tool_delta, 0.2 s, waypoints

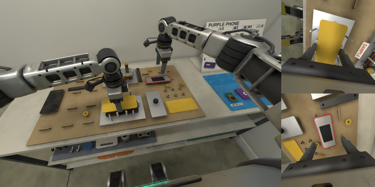R 112 366 507, 0 100 0, -16 0 99, 82. L -95 390 278, 0 100 -1, -17 1 99, 73. Base. Head -10 50. Camera 475, 0 77 64, 100 0 0

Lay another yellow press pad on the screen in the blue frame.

R500500500500500501500 L496500502500501500489 B500500500 E501499
